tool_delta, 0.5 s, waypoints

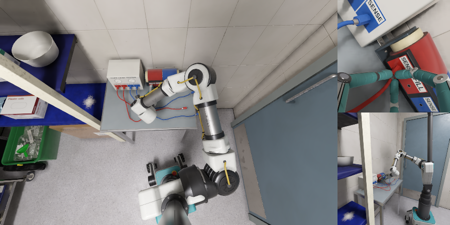R -115 878 515, -1 51 86, 86 -43 26, 6, tips 0 -9 199, 7 5 198, -8 6 199. Base. Camera 945, 0 93 36, 100 0 0

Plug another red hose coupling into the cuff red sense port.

R499499499500500500513t500493501i507503501m495501501 B500500500
